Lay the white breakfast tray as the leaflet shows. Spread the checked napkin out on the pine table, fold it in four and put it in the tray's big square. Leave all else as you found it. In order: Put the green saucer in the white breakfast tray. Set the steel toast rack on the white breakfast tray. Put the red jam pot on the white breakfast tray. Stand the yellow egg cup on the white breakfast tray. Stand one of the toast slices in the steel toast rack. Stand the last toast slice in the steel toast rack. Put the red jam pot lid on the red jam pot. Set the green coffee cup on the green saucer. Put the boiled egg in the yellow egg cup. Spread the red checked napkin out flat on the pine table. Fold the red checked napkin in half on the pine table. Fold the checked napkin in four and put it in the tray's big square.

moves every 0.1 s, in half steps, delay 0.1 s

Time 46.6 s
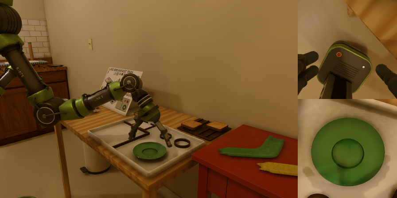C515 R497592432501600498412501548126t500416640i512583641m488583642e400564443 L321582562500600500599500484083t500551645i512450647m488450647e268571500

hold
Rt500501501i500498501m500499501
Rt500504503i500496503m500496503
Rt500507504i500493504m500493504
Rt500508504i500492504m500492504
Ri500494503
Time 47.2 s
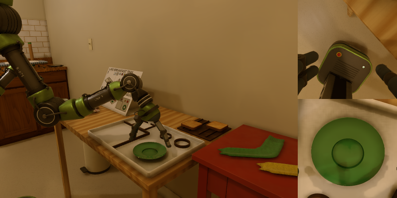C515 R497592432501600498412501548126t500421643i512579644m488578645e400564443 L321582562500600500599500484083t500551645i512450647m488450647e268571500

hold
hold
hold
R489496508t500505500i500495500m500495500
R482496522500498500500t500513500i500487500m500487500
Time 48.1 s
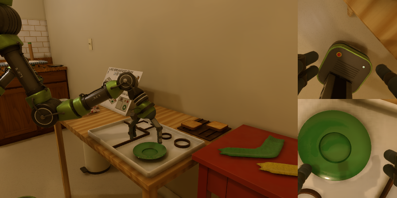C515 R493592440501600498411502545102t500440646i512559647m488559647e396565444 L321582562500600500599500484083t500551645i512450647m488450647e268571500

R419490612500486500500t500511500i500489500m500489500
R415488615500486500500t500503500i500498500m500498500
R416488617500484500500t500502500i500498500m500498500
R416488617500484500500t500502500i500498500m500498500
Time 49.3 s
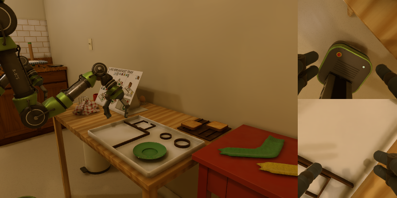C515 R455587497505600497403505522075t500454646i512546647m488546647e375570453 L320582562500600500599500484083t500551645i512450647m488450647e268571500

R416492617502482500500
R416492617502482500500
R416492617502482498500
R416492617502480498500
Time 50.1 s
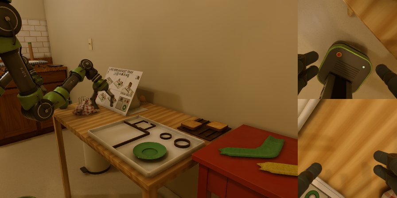C515 R429585535507600499400507502075t500453646i512546647m488546647e373568465 L320582562500600500599500484083t500551645i512450647m488450647e268571500

R418492617502478498500
R416494617502478498500
R416494617502476498500
R416494617502476500500
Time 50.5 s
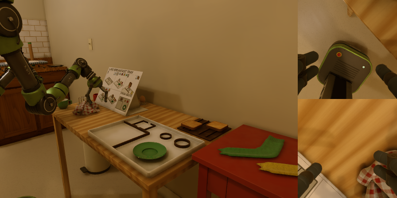C515 R417584554509600499401509490075t500453646i512546647m488546647e372565475 L320582562500600500599500484083t500551645i512450647m488450647e268571500

R416494617502474500500
R416494617502474498500
R418496617502472498500
R418496617504470497500
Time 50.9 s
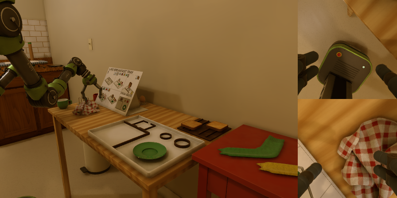C515 R404584574510600501403510476075t500453646i512546647m488546647e370560487 L320582562500600500599500484083t500551645i512450647m488450647e268571500

R418496617504468497500
R417498615504466497500
R417498615504464497500
R420500610504460497500
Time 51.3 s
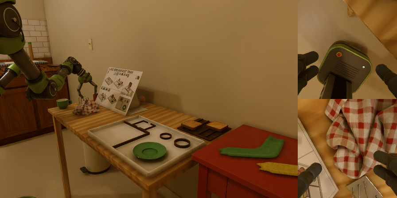C515 R391583593511599503409512460075t500453646i512546647m488546647e365553499 L320582562500600500599500484083t500551645i512450647m488450647e268571500

R423502605505456497500
R432506596505454497500
R441508583505452497500
R450510567505452497500
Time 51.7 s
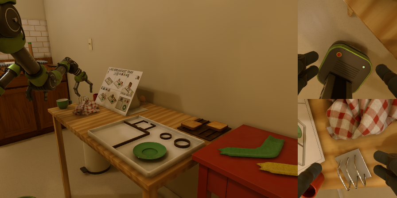C515 R380584609512599507420514442075t500453646i512546647m488546647e361545509 L320582562500600500599500484083t500551645i512450647m488450647e268571500

R463512550506456499500
R475512536506460499500
R486512521504470499500
R492508512504478499500
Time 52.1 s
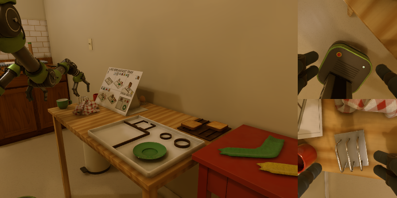C515 R373586619511599512438516423075t500453646i512546647m488546647e360541512 L320582562500600500599500484083t500551645i512450647m488450647e268571500

R497504505
hold
hold
R502498498500498500500
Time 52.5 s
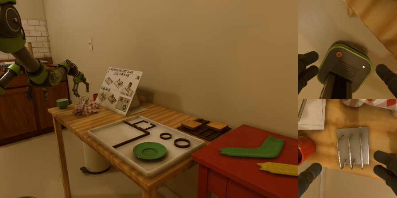C515 R372587621510598514444517419075t500453646i512546647m488546647e360541512 L320582562500600500599500484083t500551645i512450647m488450647e268571500

hold
hold
hold
R502506498t500505500i500495500m500495500
R501516496
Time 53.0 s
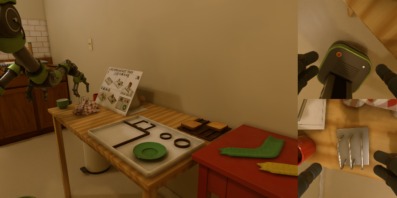C515 R372587621510598514445517418075t500453646i512546647m488546647e360541512 L320582562500600500599500484083t500551645i512450647m488450647e268571500

R503534495i500495500m500495500
R503546495t500505500i500495500m500495500
R502550498t500505500i500495500m500495500
R502546498t500505500i500495500m500495500
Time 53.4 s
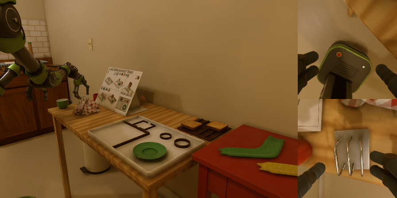C515 R373593621510598514445517418063t500460646i512540647m488540647e360542512 L320582562500600500599500484083t500551645i512450647m488450647e268571500

R500532498502500502500t500505500i500495500m500495500
Rt500505500i500495500m500495500
R502506498t500505500i500495500m500495500
R502500500t500505500i500495500m500495500
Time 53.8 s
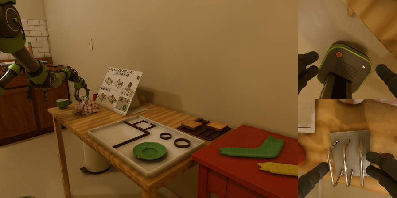C515 R373598621510598515445517419051t500466646i512534647m488534647e360542512 L320582562500600500599500484083t500551645i512450647m488450647e268571500

R502498502t500505500i500495500m500495500
R503498504t500505500i500495500m500495500
R505498505t500506500i500495500m500495500
Rt500506500i500495500m500495500
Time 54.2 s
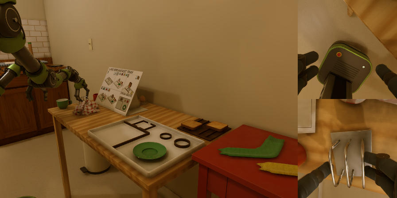C515 R373598621509598515445518419040t500471646i512528647m488528647e360542512 L320582562500600500599500484083t500551645i512450647m488450647e268571500

R505498503t500506500i500495500m500495500
Rt500506500i500495500m500495500
Rt500506500i500495500m500495500
Rt500506500i500495500m500495500
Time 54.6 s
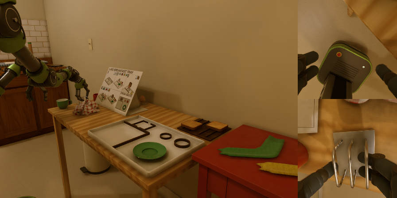C515 R374598622509598515445518419027t500479646i512523647m488523647e361541513 L320582562500600500599500484083t500551645i512450647m488450647e268571500

Rt500506500i500494500m500495500
Rt500501500i500494500m500495500
Ri500494500m500495500
Rt500503499i500498499m500499499
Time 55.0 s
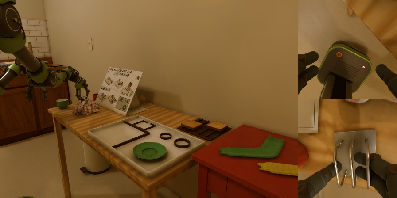C515 R374598622509598515445518419018t500482646i512518647m488518647e361540513 L320582562500600500599500484083t500551645i512450647m488450647e268571500

Rt500508498i500498499m500498499
Rt500510497i500498499
Rt500508497i500497499m500497499
Ri500495499
Rt500505498i500495498m500496499
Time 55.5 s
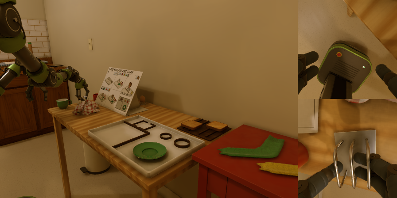C515 R374599622509598515445518419015t500485645i512517647m488517646e361540513 L320582562500600500599500484083t500551645i512450647m488450647e268571500

hold
R502490498
R502478498
R502458498
R500438498
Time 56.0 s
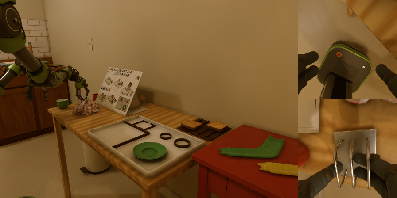C515 R374597622509598515445518419014t500485645i512516646m488517646e361541513 L320582562500600500599500484083t500551645i512450647m488450647e268571500

R500420498
R500412498
R499422496
R501438496
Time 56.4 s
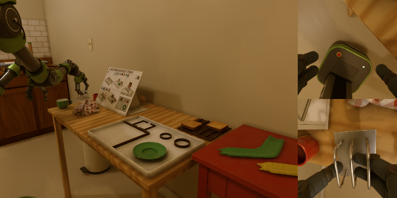C515 R374586622510598515445518419014t500485645i512516646m488517646e361540513 L320582562500600500599500484083t500551645i512450647m488450647e268571500

R499460496
R502478498
hold
hold
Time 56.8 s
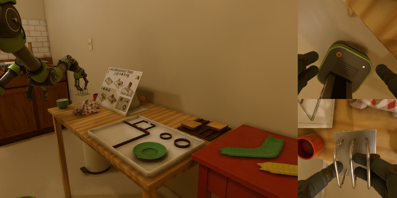C515 R374580622509598515445518419014t500485645i512516646m488517646e361540514 L320582562500600500599500484083t500551645i512450647m488450647e268571500

hold
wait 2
R501496496
R503496495
hold
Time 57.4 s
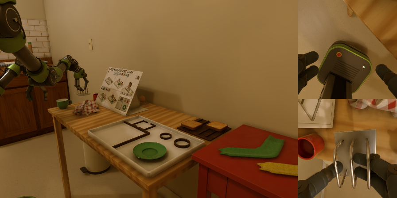C515 R374580622510598515445518419014t500485645i512516646m488517646e361540514 L320582562500600500599500484083t500551645i512450647m488450647e268571500

hold
hold
hold
R501496485
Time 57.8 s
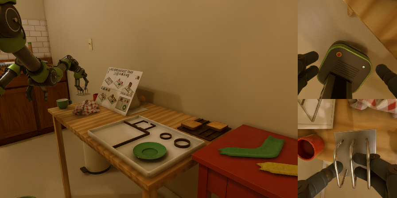C515 R374580622509598515445518419014t500485645i512516646m488517646e361540513 L320582562500600500599500484083t500551645i512450647m488450647e268571500

R505496473
R510494447500498500500
R515492425i500497500
R521490402
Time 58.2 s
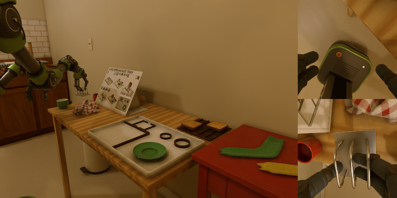C515 R375579618510598515445518418014t500485645i512516646m488517646e361543511 L320582562500600500599500484083t500551645i512450647m488450647e268571500

R524490385498498500500
R525490374498496500500
R527490370
R526490368
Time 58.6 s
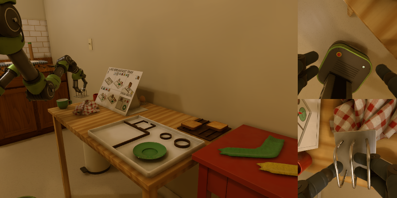C515 R378578600509598515446518418015t500485645i512517647m488517646e363554498 L320582562500600500599500484083t500551645i512450647m488450647e268571500

R526490368498498498500
R527490370498498498500
R527490370498496498500
R527490370498496500500
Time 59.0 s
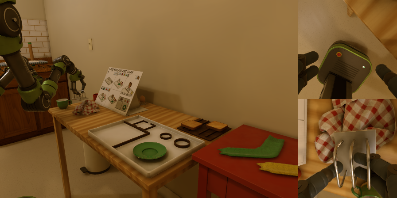C515 R382577582509598515447518417015t500485645i512517647m488517646e364563481 L320582562500600500599500484083t500551645i512450647m488450647e268571500

R525490370
R523490381498498500500
R519492394498498500500
R516494419
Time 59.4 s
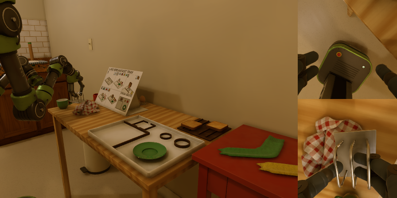C515 R386576560509598515449517416015t500485645i512517647m488517646e364569465 L320582562500600500599500484083t500551645i512450647m488450647e268571500

R510494441
R507496466
hold
R501498494
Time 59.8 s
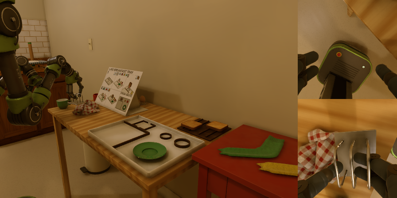C515 R387575551509599515449517416015t500485645i512517647m488517646e364570456 L320582562500600500599500484083t500551645i512450647m488450647e268571500

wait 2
Ri500495498
hold
R498498498
hold
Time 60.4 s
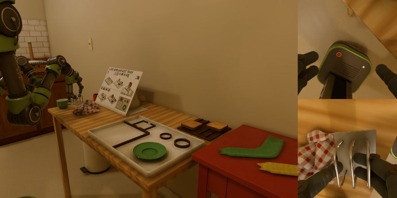C515 R388575550509599514449517415014t500485645i512516646m488517646e364570456 L320582562500600500599500484083t500551645i512450647m488450647e268571500

hold
B501498499
B505491494
B512481488
